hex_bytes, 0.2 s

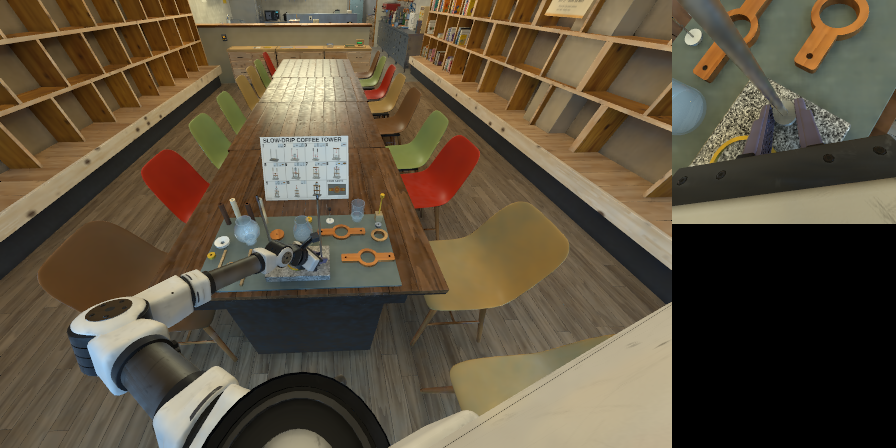R -56 689 528, 49 72 49, 71 0 -71, 25. Base. Head -22 44. Camera 1466, 0 70 71, 100 0 0

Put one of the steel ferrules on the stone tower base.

7FE7FF803800800800A49800800800800800
